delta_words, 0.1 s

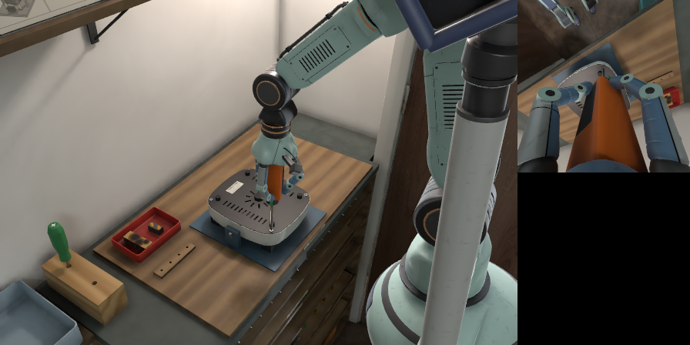R 29 671 808, -2 100 0, -100 -2 8, 37, tips 0 -26 145, 26 2 145, -15 24 144. Base. Camera 892, 0 61 79, 100 0 0

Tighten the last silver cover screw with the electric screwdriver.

R up 1 ccw 3 close 15t501537477i452484461m535464463
